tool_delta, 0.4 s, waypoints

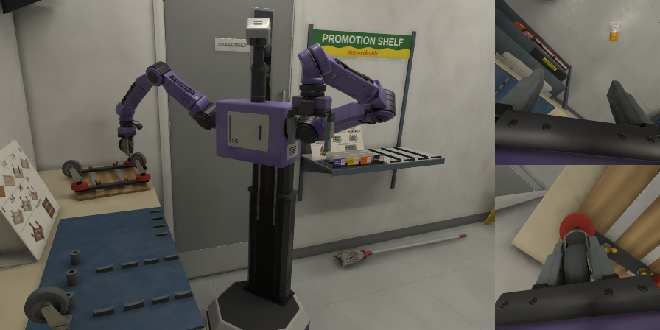R -621 430 1770, 0 100 0, -26 0 -97, 35. L 172 193 921, 0 100 0, 85 0 -53, 94. Base. Camera 550, 0 27 96, 100 -2 0

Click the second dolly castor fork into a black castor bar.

R500500516500500500465 L500500500 B500500500
